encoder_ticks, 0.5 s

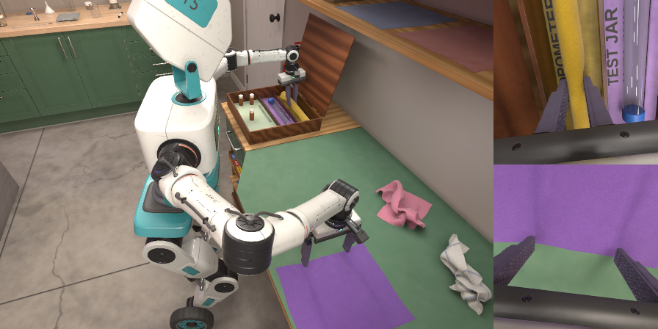R joints 114 57 -124 103 -80 73 -65, 459 -311 32, 2 1 -100, -96 -28 -2, 128. L joints 79 70 -76 66 84 -86 -78, 493 583 37, 10 3 -99, -95 -29 -10, 25. Torso joints 282. Base. Camera 215 -790 812, 2 75 -66, 100 -4 -1
3341,2692,641,3222,1132,2876,1307,128,2948,2850,1181,2795,3003,1071,1157,25,282,0,0,2048

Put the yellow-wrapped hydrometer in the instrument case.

3341,2692,641,3222,1132,2876,1307,128,2922,2864,1179,2819,3008,1098,1168,22,282,0,0,2048
